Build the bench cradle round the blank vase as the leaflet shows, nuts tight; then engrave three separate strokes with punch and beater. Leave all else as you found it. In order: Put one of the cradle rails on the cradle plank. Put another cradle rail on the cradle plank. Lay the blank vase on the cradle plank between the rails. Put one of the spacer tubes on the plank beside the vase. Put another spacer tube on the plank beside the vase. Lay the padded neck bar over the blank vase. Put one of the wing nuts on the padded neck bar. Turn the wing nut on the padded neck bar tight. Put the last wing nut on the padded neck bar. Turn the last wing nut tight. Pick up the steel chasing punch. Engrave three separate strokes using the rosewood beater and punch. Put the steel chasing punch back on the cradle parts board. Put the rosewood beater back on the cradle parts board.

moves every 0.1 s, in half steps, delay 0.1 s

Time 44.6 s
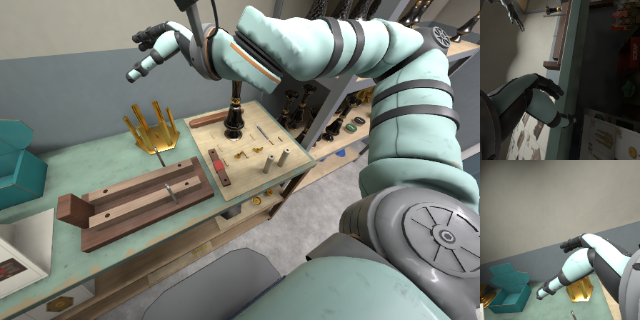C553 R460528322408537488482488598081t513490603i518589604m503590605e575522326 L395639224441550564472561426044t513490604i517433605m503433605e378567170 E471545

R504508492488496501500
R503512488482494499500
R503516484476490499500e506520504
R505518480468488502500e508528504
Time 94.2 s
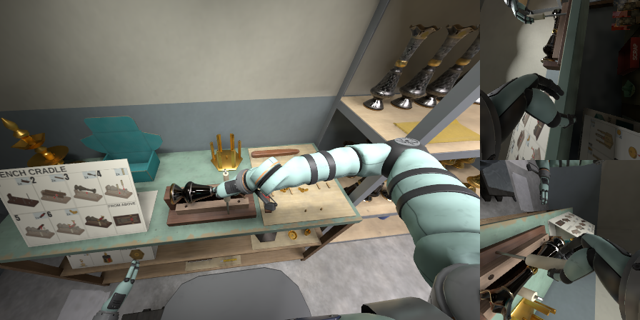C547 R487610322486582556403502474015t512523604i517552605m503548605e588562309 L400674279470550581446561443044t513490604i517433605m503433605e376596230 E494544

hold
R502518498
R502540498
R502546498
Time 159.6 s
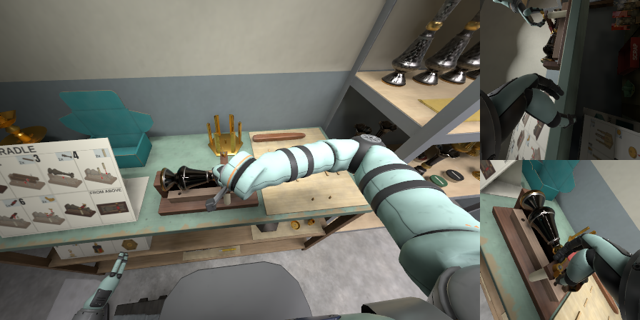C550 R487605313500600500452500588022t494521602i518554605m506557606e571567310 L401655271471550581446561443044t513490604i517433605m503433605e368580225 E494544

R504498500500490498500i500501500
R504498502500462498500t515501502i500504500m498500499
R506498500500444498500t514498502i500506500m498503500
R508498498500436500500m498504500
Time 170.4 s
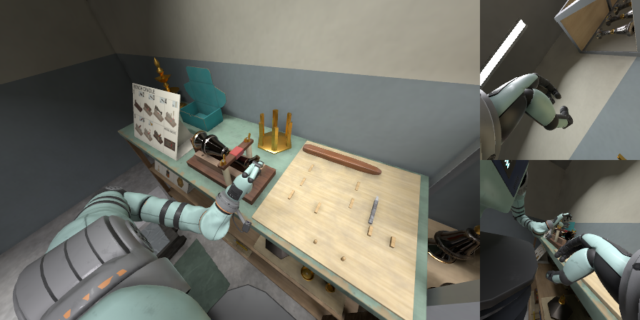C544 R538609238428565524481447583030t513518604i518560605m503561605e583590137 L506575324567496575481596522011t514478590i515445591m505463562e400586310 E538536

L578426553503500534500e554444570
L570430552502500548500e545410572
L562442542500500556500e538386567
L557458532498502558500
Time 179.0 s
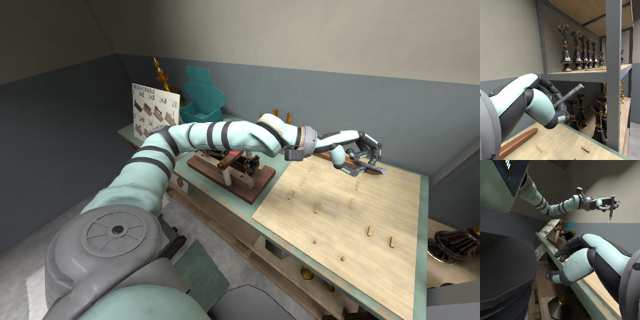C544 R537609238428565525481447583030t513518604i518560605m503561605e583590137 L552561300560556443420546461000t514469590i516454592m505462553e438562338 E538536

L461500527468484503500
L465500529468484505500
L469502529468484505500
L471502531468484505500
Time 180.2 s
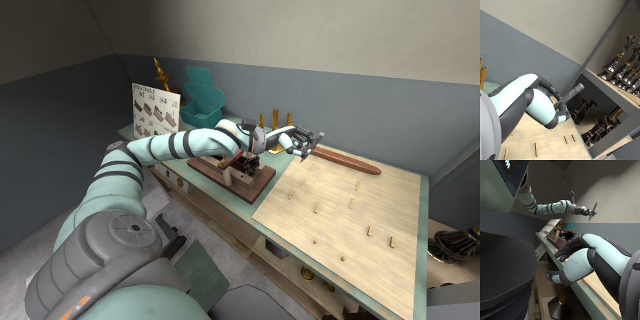C544 R538610238428565525481447583030t513518604i518560605m503561605e583590137 L533562317575524439437500422000t515470590i516454592m505462553e413564329 E538536

hold
B500506500
B500516500
B500527500
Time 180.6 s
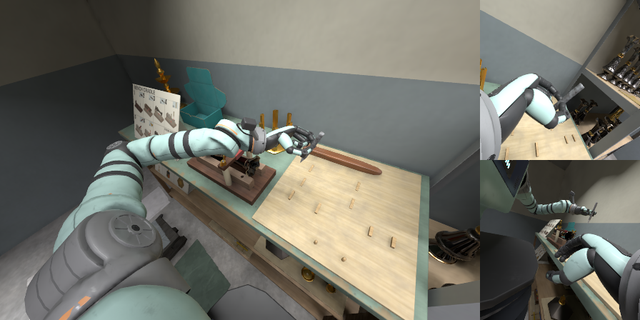C544 R537610238427564525481447582030t513518604i518560605m503561605e582590138 L533562317575524439437500422000t515470590i516454592m505462553e413564329 E538536

B500537500
B500547500
B500554501
B499559501
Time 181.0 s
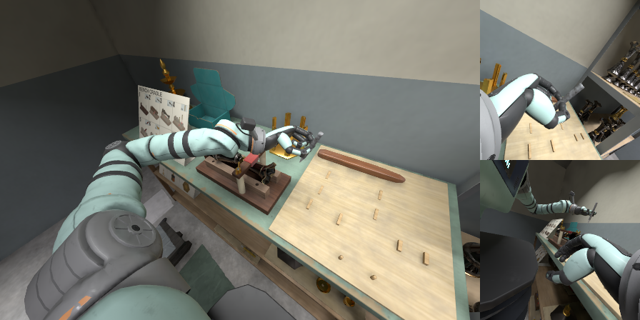C544 R537610238428564525481447583030t513518604i518560605m503561605e585590136 L533562317575524439437500422000t515470590i516454592m505462553e414563327 E538536

B499563500
B500565500
B500564501
B500561501
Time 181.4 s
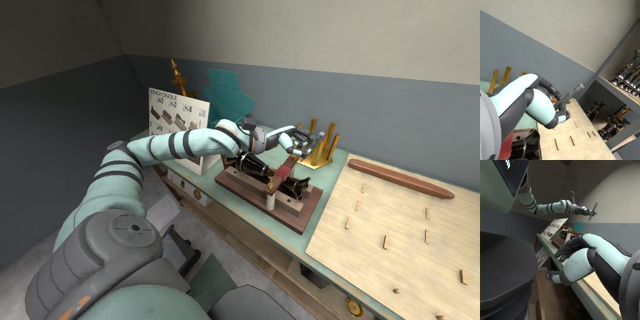C544 R538610238428565525481447583030t513518604i518560605m503561605e586590135 L534562317575524439437500423000t515470590i516454592m505462553e416564327 E538536

B500557500
B500551500
B500542501
B500532501
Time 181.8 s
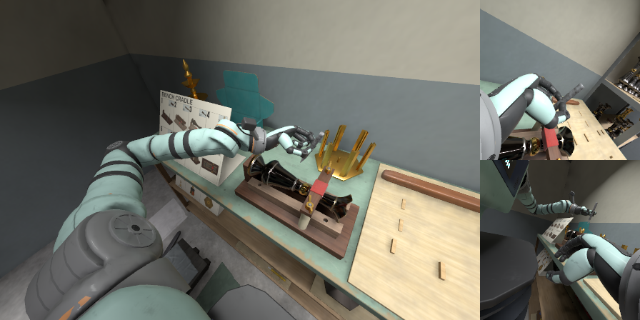C544 R538609238428565524481447583030t513518604i518560605m503561605e586590135 L534562317575523439437500422000t515470590i516454592m505462553e416564327 E538536

B500522500
B500511500
hold
hold
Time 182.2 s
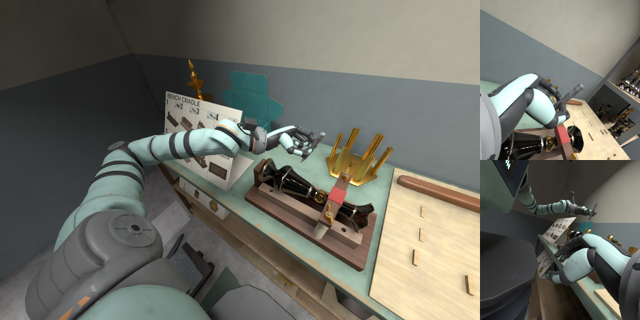C544 R538609237428565524481447583030t513518604i518560605m503561605e584590136 L534562317575523439437500423000t515470590i516454592m505462553e415564328 E538536

hold
hold
Li504516488
hold
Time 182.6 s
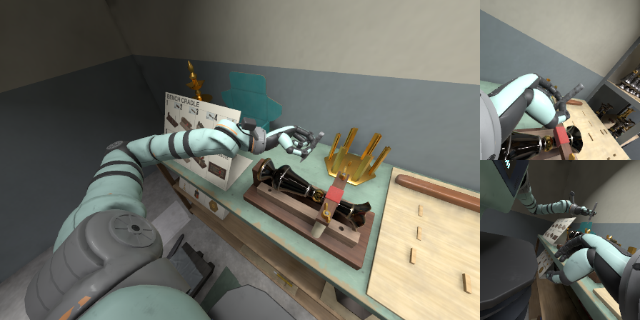C544 R537610238428565525481447583030t513518604i518560605m503561605e583590137 L533562317575524439437500422000t515470590i516454592m505462553e413564329 E538536

hold
hold
E497500
E480502
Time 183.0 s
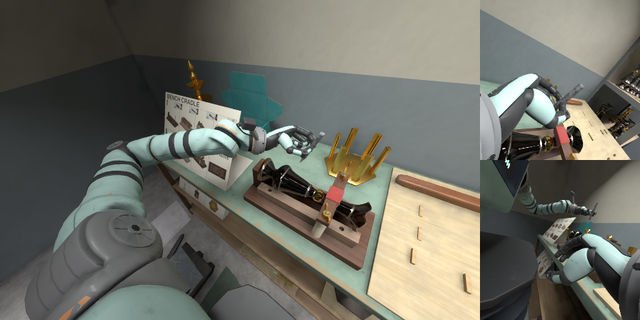C544 R538610238428565524481447583030t513518604i518560605m503561605e583590137 L533562317575524439437500422000t515470590i516454592m505462553e413564329 E538536

E452505
E419508
E389511
E367513
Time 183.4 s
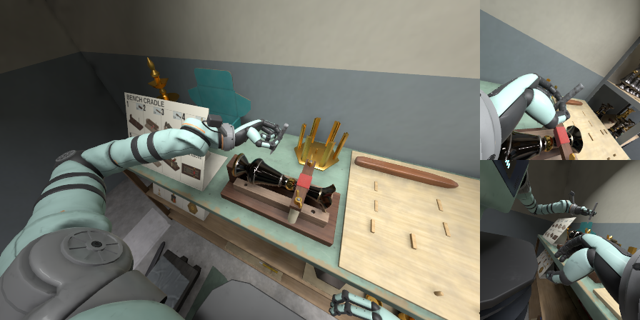C547 R534609247424565507462447576030t513518604i518560605m503561605e602589159 L512561323587524457456500410000t515470590i516454592m505462553e392563307 E525538

E356514
E357514
E371513
E395511
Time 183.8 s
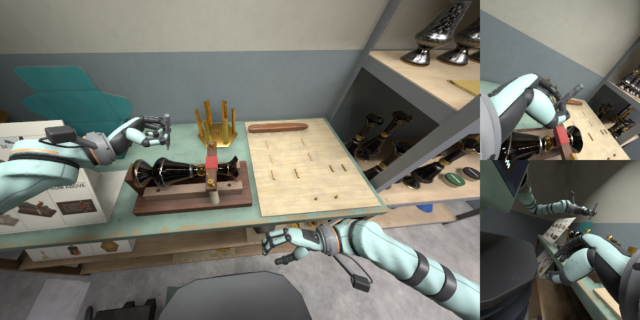C552 R516607266433565463426447541030t513518604i518560605m503561605e622588232 L455560316596524515515500401000t515470590i516454592m505462553e365562234 E490541

E428507
hold
hold
hold
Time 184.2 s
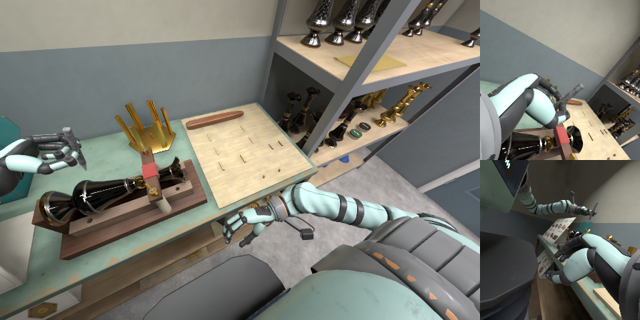C552 R504607271448565444417447517030t513518604i518560605m503561605e615588270 L430560300587524543544500410000t515470590i516454592m505462553e370562195 E472543

hold
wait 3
E507499
E529495
E561490
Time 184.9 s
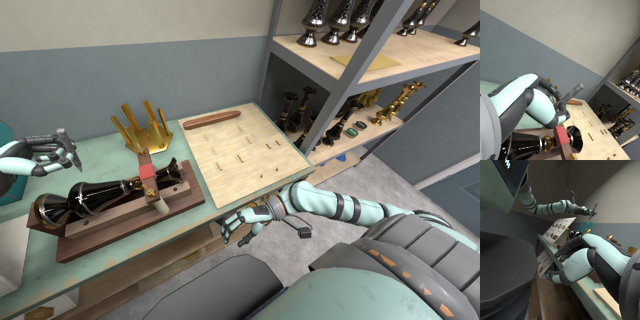C552 R504608271448565444417447516030t513518604i518560605m503561605e615588271 L430560300587524543545500411000t515470590i516454592m505462553e370562195 E472543

E587485
E595483
Lt504485493i504516487 E581486
E551491
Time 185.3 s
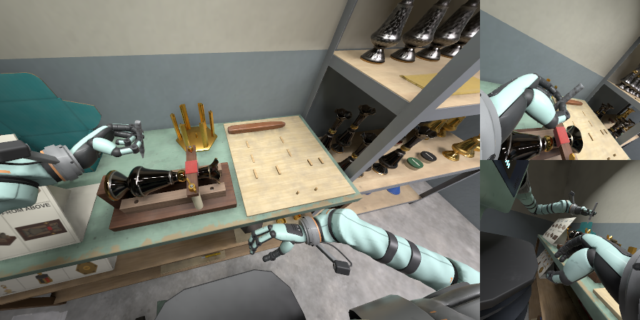C550 R516608266433565463426447541030t513518604i518560605m503561605e622588232 L455560316596524515515500401000t515470590i516454592m505462553e366562234 E490540

hold
hold
hold
hold
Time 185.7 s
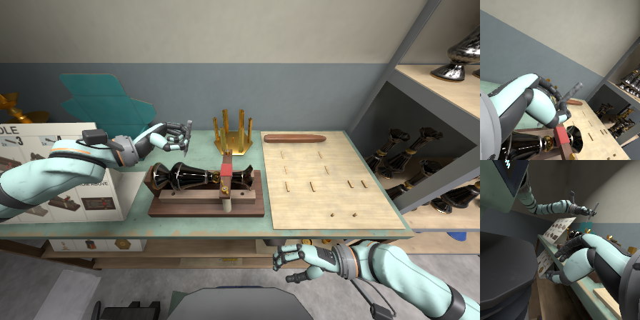C549 R523608261428565475434447553030t513518604i518560605m503561605e621589210 L470561321597524498498500400000t516470590i516454591m505462553e368562256 E500538

hold
hold
R510484550490480502500t500496500i500504500m500504500
R522470601480464505500t500491500i500510500m500509500
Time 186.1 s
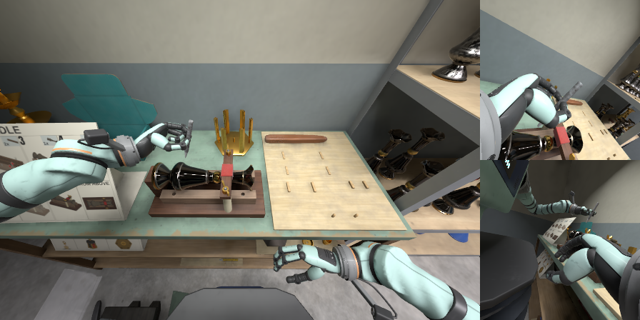C549 R523608261428565475434447553030t513518604i518560605m503561605e621589210 L471561321597524498498500400000t517470590i516454591m505462553e369562256 E500538

R525462623478470507500t500489500i500511500m500511500
R523462621482482505500
R521462613488496503500i500504500
R519462611492508502500e467512574
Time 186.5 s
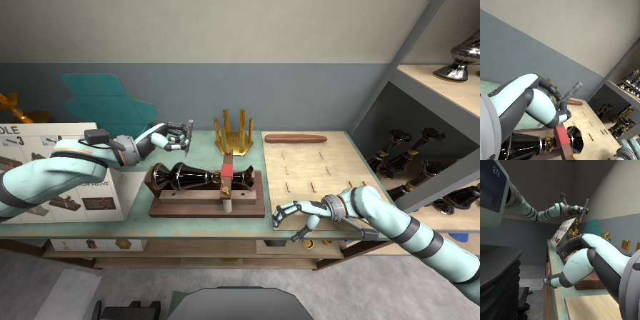C549 R527601285434556450425452545050t513509604i518571605m503571605e618589240 L471561321597524498498500400000t517470590i516454591m505462553e368562256 E500538

R519466611494516502500e459524560
R521468611494522500500e466510558 Lt501485492
R521468613496526498500e466504554
R519468613498530498500e466500554
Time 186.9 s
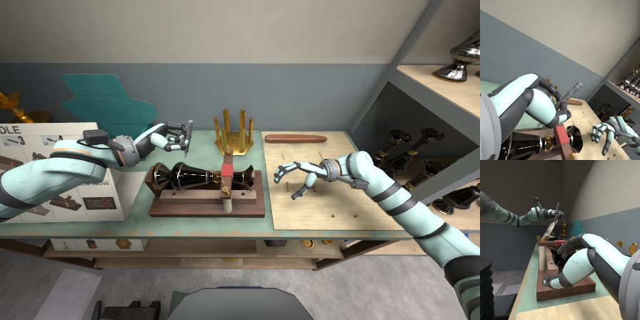C549 R531594311429552453430454555053t513507604i518572605m503572605e611591256 L471560321597524498498500400000t517470590i516454591m505462553e368562256 E500538

R519468613498532500500
R521470611498532500500
R523472611496532498500
R527478613494534496500
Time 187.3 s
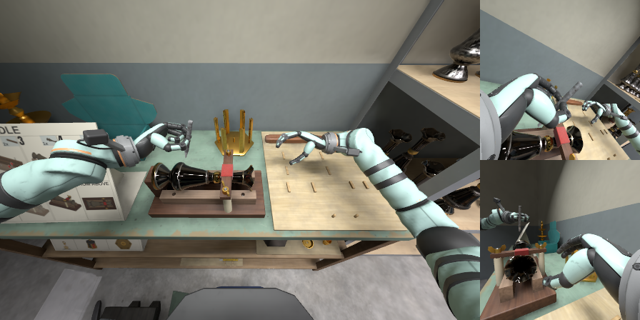C549 R535587337420551468443456570053t513507604i518572605m503572605e604589268 L471561321597524498498500400000t516470590i516454591m505462553e368562256 E500538

R535488611492538492500
R547500606487542489500
R558518596483546487500
R568534585477548483500
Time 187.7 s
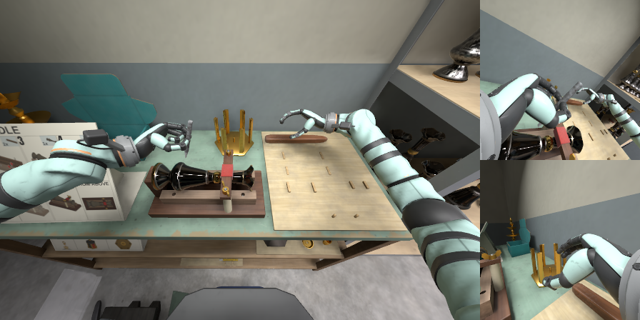C549 R542584363417553485462464585053t513507604i518572605m503572605e599581279 L471561321597524498498500400000t516470590i516454591m505462553e369562256 E500538

R577552569473548479500
R582564552471548477500
R586570542471546477500
R580568537471542479500
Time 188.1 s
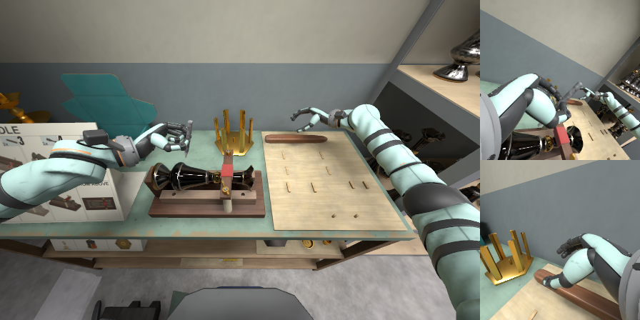C549 R558595380422563501490486599053t513507604i518572605m503572605e597574283 L471561321597524498498500400000t516470590i516454591m505462553e368562256 E500538

R549544520481528485500
R518516503
hold
hold
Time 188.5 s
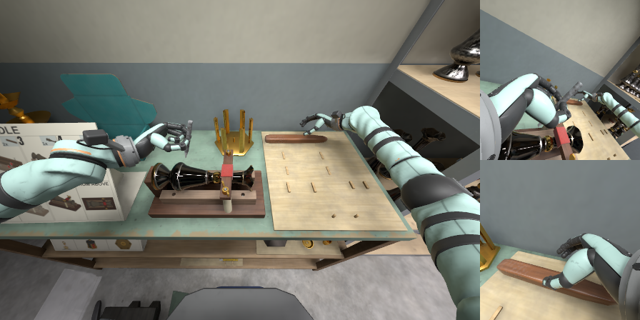C549 R569605385429570506509500600053t513507604i518572605m503572605e596571286 L471561321597524498498500400000t516470590i516454591m505462553e368562255 E500538

hold
hold
R498498498
R496498498
Lt500485492
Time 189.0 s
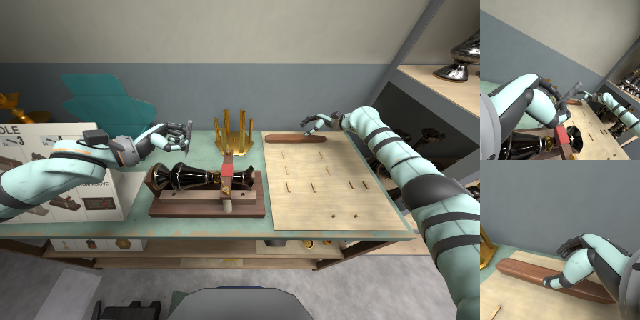C549 R569605386430571506509500600053t513507604i518572605m503572605e596571286 L471561321597524498498500400000t516470590i516454591m505462553e368562256 E500538

hold
hold
R500526494
R500554490
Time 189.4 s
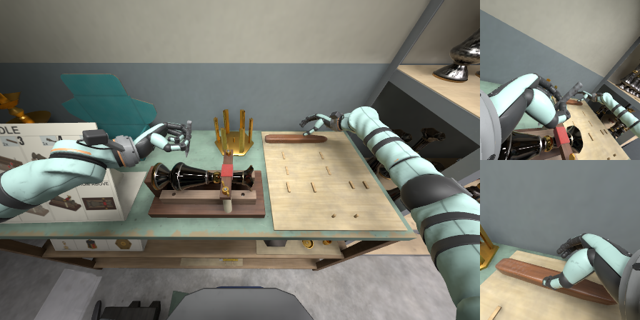C549 R568605386430571506509500600053t513507604i518572605m503572605e595571286 L471561321597524498498500400000t515470590i516454591m505462553e368562256 E500538

R500556492
R498546496
R498524496500502500500
R500504496
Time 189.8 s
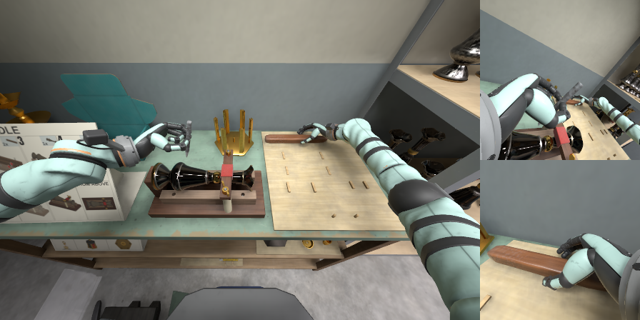C549 R568617385430571506509500600053t513507604i518572605m503572605e591576286 L471561321597524498498500400000t515470590i516454591m505462553e368562256 E500538

hold
R500498496
Rt500504500i500498500m500497500
Rt500506500i500495500m500495500
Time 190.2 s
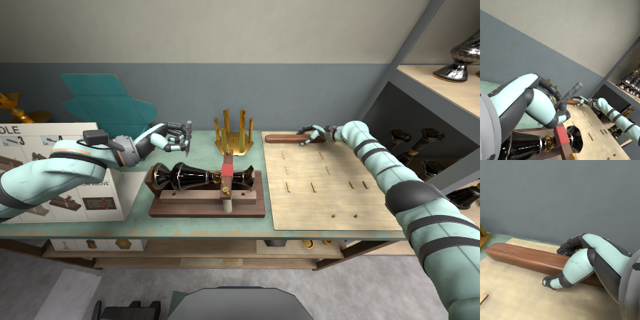C549 R568618385430571507510500599053t513507604i518572605m504572605e591577286 L471561321597524498498500400000t515470590i516454591m505462553e368562256 E500538

hold
Rt500505500i500495500m499495500
R500496496t500504500i500495500m499495500
Rt500504500i500495500
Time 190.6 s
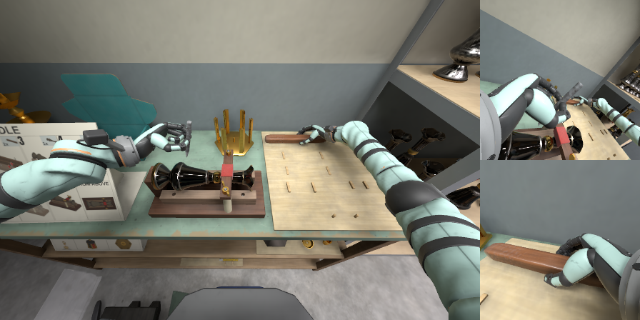C549 R568618385430571507510500599042t513513604i518566605m504568605e591577286 L471561321597524498498500400000t515470590i516454591m505462553e369562256 E500538

Rt500504500i500495500m500495500
Rt500504500i500495500m500495500
Rt500504500i500495500
Rt500499500i500497500m499495500
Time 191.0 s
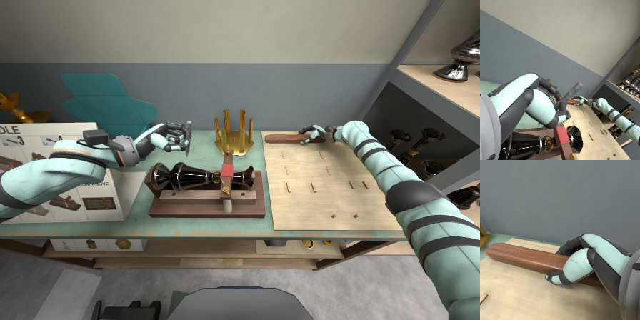C549 R568618385430571507510500599033t513516605i518561606m504563605e591577286 L471561321597524498498500400000t515470590i516454591m505462553e368562256 E500538

Ri500499500m499495500
hold
Rt500505499i500496499m500501500
Rt500511499i500493499m500500499
Rt501512498i500493498m500499499
hold
Rt500507499i500495499
hold
hold
Rm500499500
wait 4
R500492496
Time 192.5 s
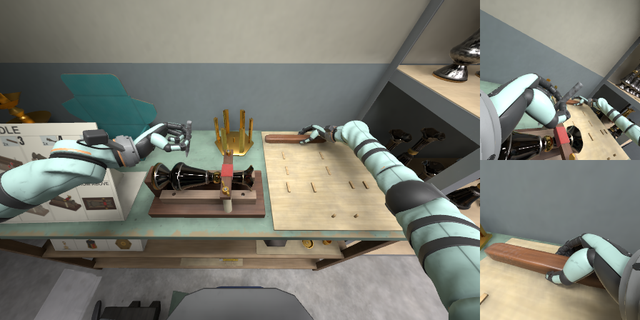C549 R568618385430571507510500599031t513517604i518560605m504561605e591577286 L471561321597524498498500400000t515470590i516454591m505462553e368562256 E500538

R500472496e510486500
R500448496e520476497
R500434496t502508499i499494499m500498500e522474497
R500432496t502509499i499493499e518474499
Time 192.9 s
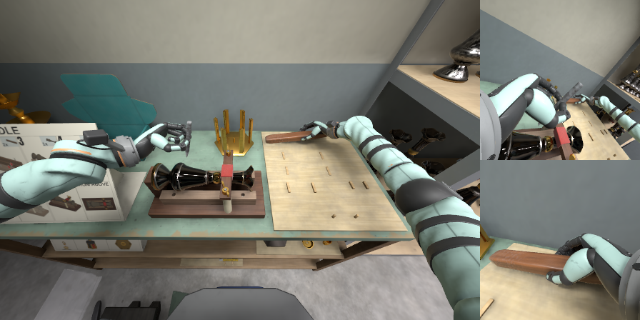C549 R568612385430571507510500599031t512517604i518560606m503561605e594574285 L471561321597524498498500400000t515470590i516454591m505462553e368562255 E500538

R500434496t502510498i499492498e514472501
R500440496t502510498
R500460496m500498499
hold
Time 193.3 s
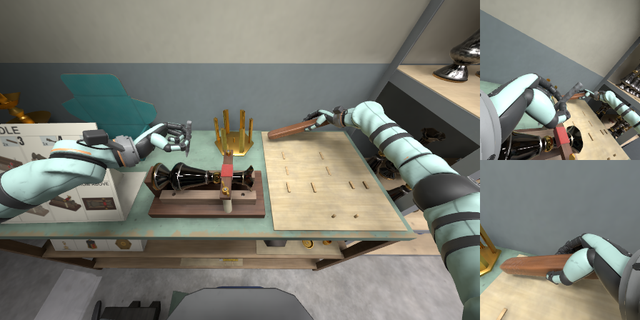C549 R568599385430571507510500599030t512517604i517559605m503561605e599568284 L471561321597524498498500400000t515470590i516454591m505462553e368562256 E500538

R500494498
hold
R498490494500498502500t503513498i500491498m500497500 L500498496
R497466482494486504500t503522494i500485496m500494499 L502506496
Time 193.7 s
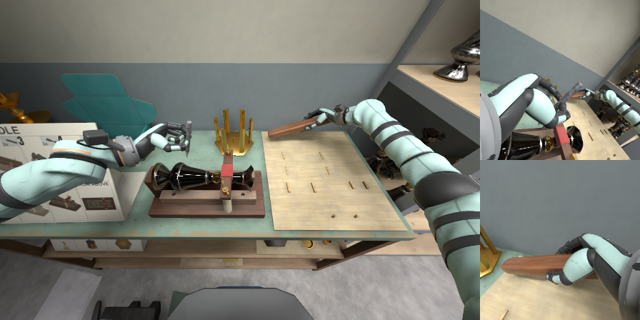C549 R568598385430571507510500600030t512517604i517559605m503561605e599567285 L471561321597524498498500400000t515470590i516454591m505462553e368562255 E500538

R495442472488474509500t504529490i500480493m500491497 L504514496498500498500
R493430468486470511500t504529490 L506518496
R491428466486470509500t504530489i499478493m500490497 L506520498498498496500
R486426465486468509500 L504520498
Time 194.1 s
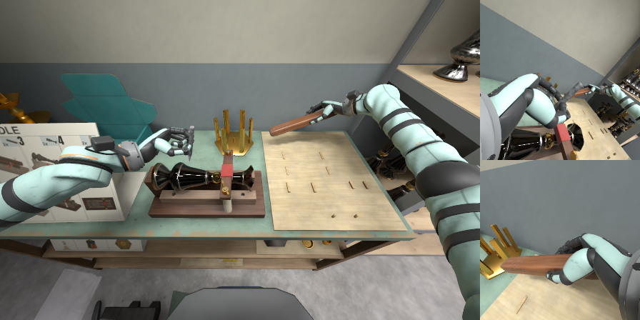C549 R567587379426566488491509599029t513518604i518559605m503560605e598562287 L472564320597522498498499400000t515470590i516454591m505462553e369566256 E500538

R480422461489468513500 L504518496498500498500
R466422455491472514500 L506518496496500498500
R452426452495476514500 L506518496
R440432453501482516500 L506518496498500498500
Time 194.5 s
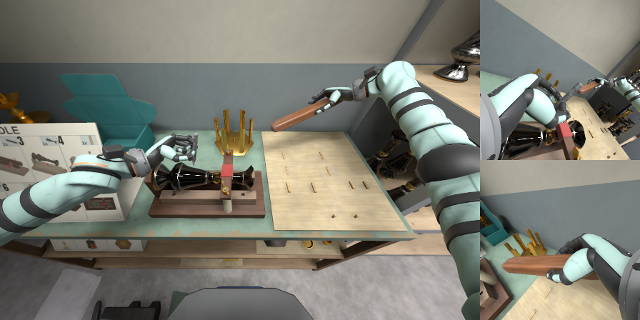C549 R562571370426558467469515594028t513519604i516559606m503560605e594555291 L473569320598520498499496400000t515470590i516454591m505462553e371572255 E500538

R430442455505490516500 L506516496498500496500
R422454457509498518500 L502508498
R414464458513504517500e519546475 L500500498
R410472460515510517500e513548477
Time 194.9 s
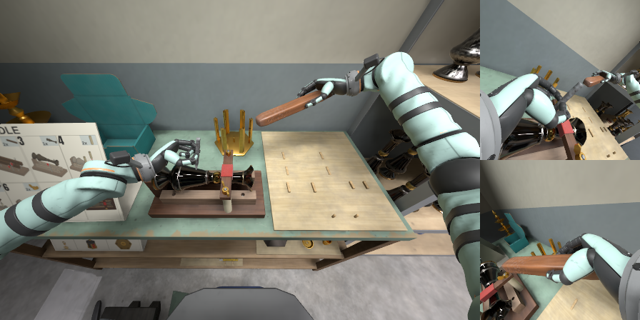C549 R545560361421552466463506593028t513519604i516559606m503560605e601558286 L474572320598519498498495400000t515470590i516454591m505462553e372575254 E500538

R406478462517512517500
R406478460517514517500
R410478456515516519500
R416476446511516518500
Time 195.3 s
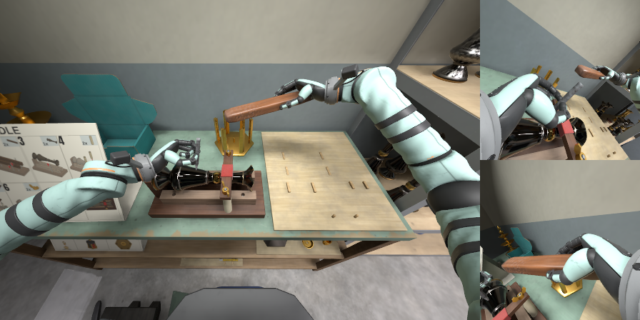C549 R525555353413545480473491596028t513519604i516559606m503560605e604567281 L474573320598519498498495400000t515470590i516454591m505462553e372576255 E500538

R423474437507516516500t502530489m501491497
R439468425499514516500
R458464414489512515500e519488485
R480462407478508511500
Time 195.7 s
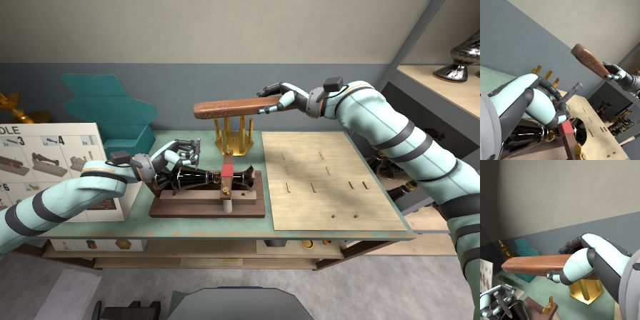C549 R510550339407535492487487598028t512518604i516559606m503560605e607568278 L474573320598518498498495400000t515470590i516454591m505462553e372576255 E500538

R498464410472504509500
R504478444480502507500
R501490480
hold
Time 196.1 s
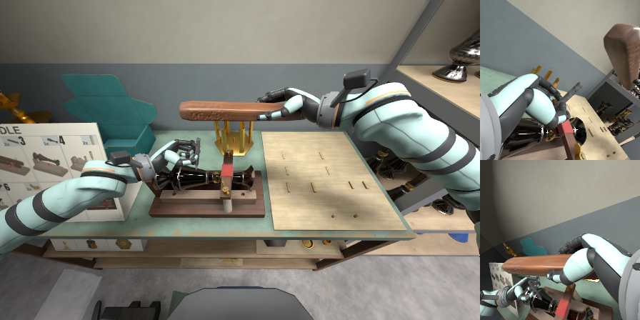C549 R509544324405529491491501600028t512519604i516559606m503560605e613563274 L474572321598519498498495400000t515470590i516454591m505462553e372576255 E500538

hold
R500496498500498500500
hold
L502496494
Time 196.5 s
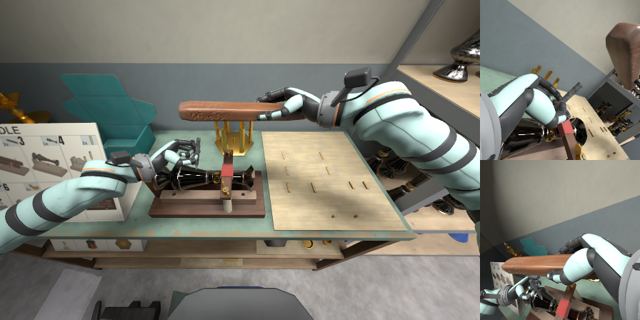C549 R509544324405529490490501599028t512519604i516559606m503560605e613563274 L474573321598519498498495400000t515470590i516454591m505462553e372576255 E500538

hold
hold
Lt501486493i504516487
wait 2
R500498498502500502500 L498510498506500502500
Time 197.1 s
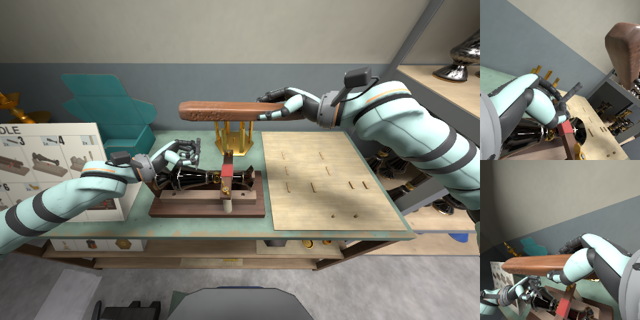C549 R509544324405529490490502599028t512519604i516559606m503560605e613563274 L474572320598519498498495400000t515470590i516454591m505462553e372576255 E500538

R500498500506500502500 L494524500512502501500
R500496500506500502500 L494520500510502500500
R500496498504500502500 L496510498
R500498498504500502500 L498506496
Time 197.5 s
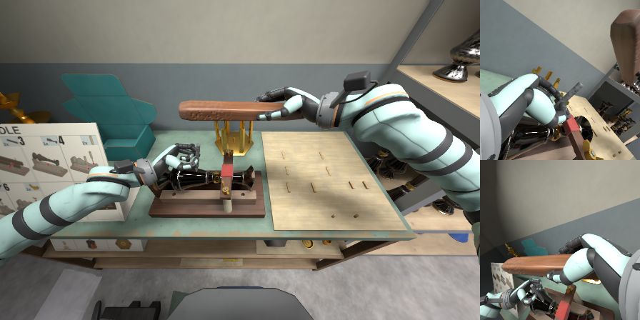C549 R509544325405529491490498599028t512519604i516559606m503560605e613564274 L473577321598519498498501400000t515470590i516454591m505462553e372577253 E500538

R500498498502500502500 L500504496
hold
L500500498
hold
hold
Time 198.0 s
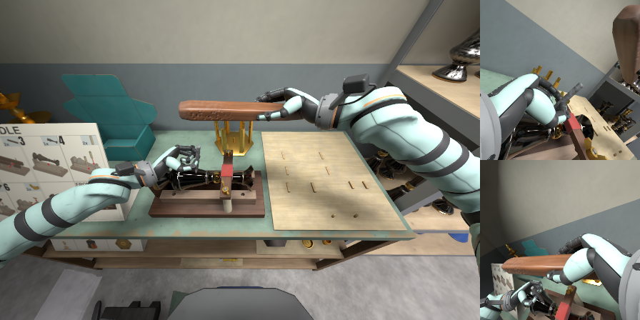C549 R509544325404528491490497599028t512519604i516559606m503560605e612565274 L473578321598519498497502400000t515470590i516454591m505462553e372578253 E500538

R468634499
R446726498
R488540497
R540324496e535378532
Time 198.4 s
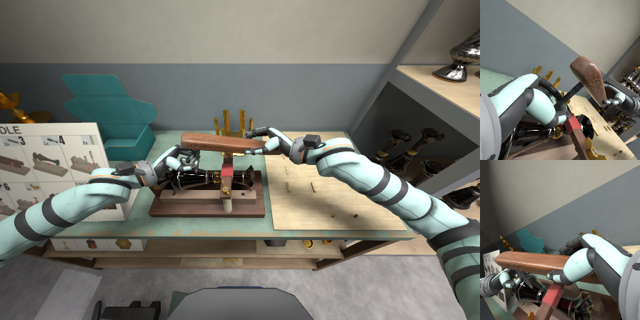C549 R503571325404527491490498599028t511519604i516559606m503560605e607583269 L473578321598519498497501400000t515470590i516454591m505462553e372577253 E500538

R538332492 L498498496
R514432489
hold
hold
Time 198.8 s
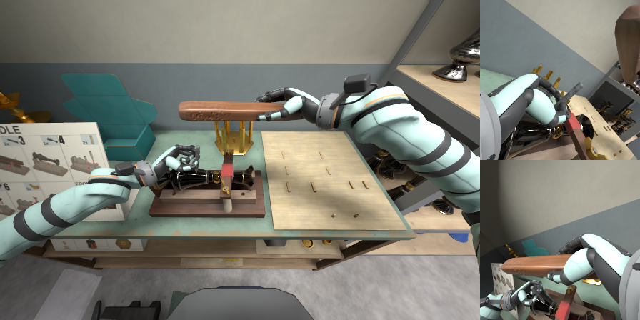C549 R509544325404528491490497599028t511519604i516559606m503560605e612565274 L473578321598519498498502400000t515470590i516454591m505462553e372577253 E500538

hold
hold
R496496498t505529489 L502488496
R492496498500500502500 L502480498500500502500
